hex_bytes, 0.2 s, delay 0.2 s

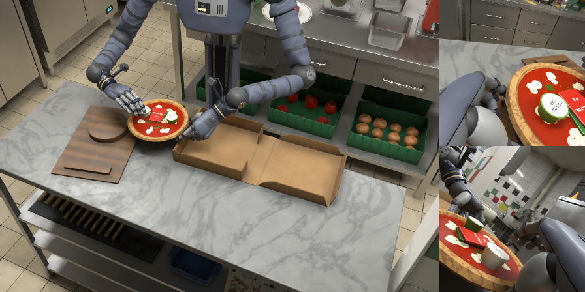R -281 1034 1144, 49 71 -51, 50 -71 -51, 84, tips 15 -3 124, 21 96 126, 4 96 126, -12 97 122, -28 98 106. L -117 1070 1095, -72 64 27, 36 0 93, 52, tips 14 -1 125, 14 -92 125, 6 -44 72, -10 -40 64, -21 -39 57. Base. Camera 1149, 1 72 69, 100 -1 0

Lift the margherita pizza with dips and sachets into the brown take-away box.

91392792180080080029B8008008008008008008008008008008008008008008006C384B68F80080080073780080080080080080080080080E8008008007FB7FA80C800800800
